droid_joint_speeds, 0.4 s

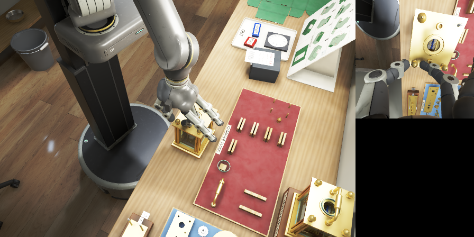R joints 18 20 12 127 -17 39 -29, 473 -53 167, 1 0 -100, 95 31 1, 22, tips 0 -24 176, 30 125 157, 0 21 178, -30 124 157. Torso joints 872. Base. Camera 799 -410 885, -38 41 -83, 75 66 -1

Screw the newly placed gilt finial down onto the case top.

[0.24, 0.03, 0.27, -0.01, -0.20, 0.04, -1.22, 0.92, 0.000, 0.012, 0.000, 0.000, 0.000, 0.000, 0.000, -0.010, 0.001, 0.000, 0.000, 0.000, 0.000, 0.000, 0.000, 0.000]
